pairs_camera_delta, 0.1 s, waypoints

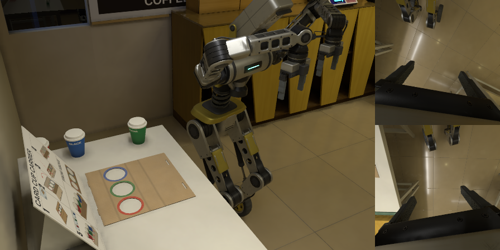R 381 -123 1285, -1 86 51, 76 -33 57, 110. L 608 -241 1530, 0 86 50, 76 -33 57, 110. Base. Camera 854, 0 -86 -50

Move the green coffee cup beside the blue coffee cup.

R: position x=+0 y=+0 z=+0 | L: position x=+0 y=+0 z=+0 | base forward=+10 left=+0 turn_left=-3.1
